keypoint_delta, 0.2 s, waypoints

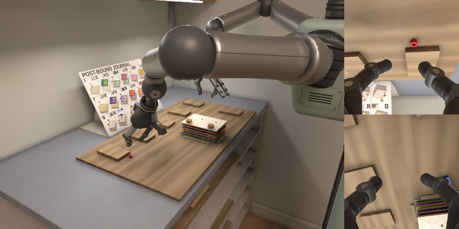R 174 381 1248, 0 100 0, 78 0 -62, 52, tips 0 -36 145, 23 103 129, 0 34 147, -23 103 129. L -121 430 837, -30 91 29, -69 0 -72, 36, tips 0 32 145, 23 -103 129, 0 -21 146, -23 -100 131. Base. Camera 1373, 0 37 93, 100 -1 0

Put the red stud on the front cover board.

R500500500504500497497500503t500500500i500500500m500500500r500500500 L494509496499496504479496495t500494499i500501501m500502500r500498498 B500500500
